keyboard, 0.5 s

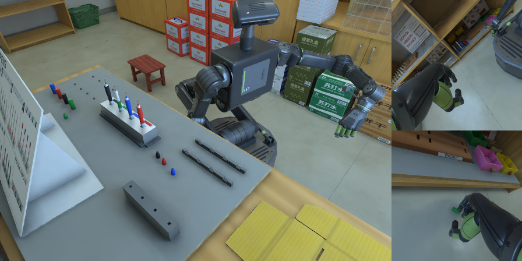R -111 1324 855, 18 97 -14, -97 15 -18, 14, tips 18 27 106, 17 67 107, 6 43 74, -10 40 65, -21 39 59. L 631 811 866, -1 100 0, 79 0 61, 9, tips 17 -30 106, 18 -64 108, 6 -43 74, -10 -40 66, -22 -39 60. Base. Camera 1361, -2 66 75, 100 3 0

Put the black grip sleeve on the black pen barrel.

R> a28 f17 k2 e1 j8
